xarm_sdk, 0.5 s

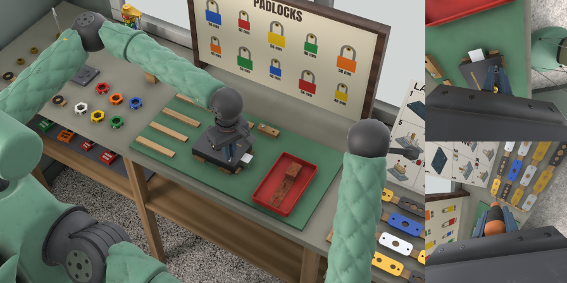R 571 -697 281, 44 0 -90, -75 -55 -36, 29. L 566 -296 80, 0 0 -100, -89 46 0, 9. Camera -283 -877 1361, 52 39 -76, 54 -84 -6
right.set_servo_cartesian([570.6, -697.4, 280.8, -158.1, -14.0, -59.5])
right.set_gripper_position(224)
left.set_servo_cartesian([566.5, -296.3, 80.1, 179.9, -0.1, -117.1])
left.set_gripper_position(68)

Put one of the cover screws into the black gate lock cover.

right.set_servo_cartesian([570.3, -697.4, 281.1, -158.0, -14.0, -59.5])
right.set_gripper_position(7)
left.set_servo_cartesian([566.1, -296.5, 74.6, 179.9, -0.1, -117.1])
left.set_gripper_position(2)
